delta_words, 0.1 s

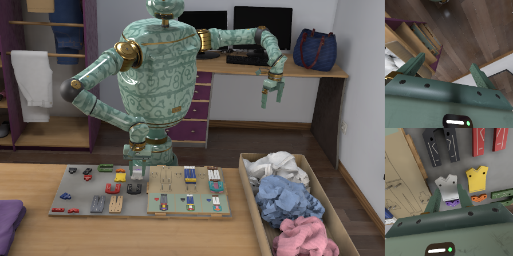R -174 1000 1616, 0 100 0, -100 -1 -5, 39. L 422 803 1984, 0 100 0, 71 0 71, 110. Base. Camera 1042, 2 43 90, 100 -6 0

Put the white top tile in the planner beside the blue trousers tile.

R right 29 up 32 near 8 tipaway 0 close 5 L right 0 tipaway 0 B500500500
